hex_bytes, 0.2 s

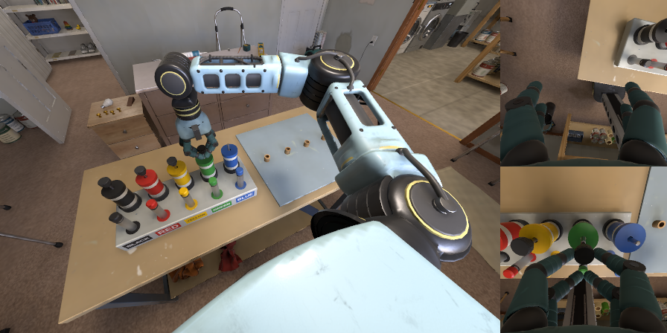R -144 372 348, 1 100 0, 90 -1 43, 22, tips 18 -18 131, 19 20 131, -19 8 128, -19 -8 128. L -519 269 32, 0 100 0, 81 0 58, 112, tips 19 66 131, 19 -66 131, -19 -66 131, -19 66 131. Base. Head -35 52. Camera 592, 0 79 62, 100 0 0

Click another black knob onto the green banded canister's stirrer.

8437FB81C800800800F04800800800800800800800800800800800800800800800800800800000800800800800800800800800800800800800800800800800800
